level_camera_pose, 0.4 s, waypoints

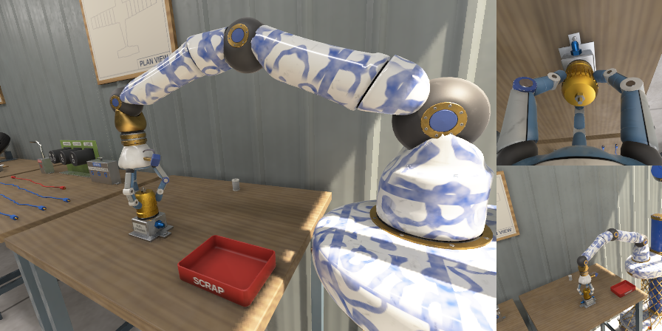R -294 222 591, 0 100 -1, -94 0 -35, 47, tips 0 -31 146, 27 16 146, -27 16 146. Base. Camera 1171, -2 25 97, 100 8 0
R426556398500600499406500465047t500500500i500500500m500500500 B500500500

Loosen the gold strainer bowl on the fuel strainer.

R426555398500600499467499406032t500534483i462476474m538478474
